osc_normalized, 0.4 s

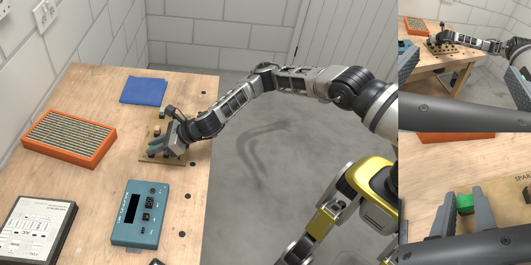R 449 -562 927, 57 -56 -60, -71 -71 -1, 21. L 273 85 1236, 4 -100 -7, -99 -4 13, 110. Camera 802 54 1714, -46 -53 -71, -78 63 4

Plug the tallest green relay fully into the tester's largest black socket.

[0.000, 0.000, 0.141, -0.037, -0.035, 0.000, 1.00, 0.000, 0.000, 0.000, 0.000, 0.000, 0.000, -1.00]
